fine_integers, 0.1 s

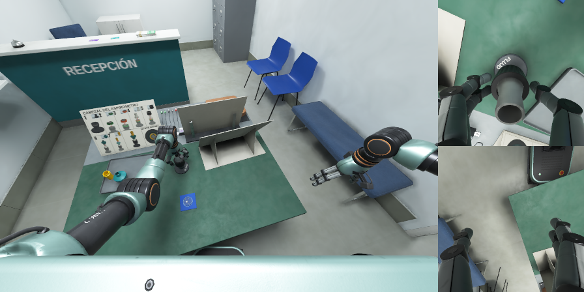R 382 -448 288, 0 0 -100, 0 100 0, 126, tips 0 -75 146, 12 74 147, -12 74 147. L 602 233 90, 1 0 -100, -62 78 -1, 64, tips 0 41 146, 12 -40 147, -12 -39 146. Base. Head 0 52. Camera 129 -2 834, 61 0 -79, 0 -100 0
38175,-44813,28806,0,-31380,-21,12610,0,-7489,14558,1152,7363,14674,-1151,7363,14674,60197,23304,9013,-10347,29626,-81,6353,0,4082,14569,1152,-4046,14691,-1151,-3916,14607,0,0,0,-8,9080

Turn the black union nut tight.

38195,-44820,28787,0,-31395,-8,12610,0,-7487,14559,1152,7360,14675,-1151,7360,14675,60122,23218,9013,-17658,25931,-41,6357,0,4075,14575,1151,-4034,14698,-1151,-3951,14610,4,-2,0,-10,9079
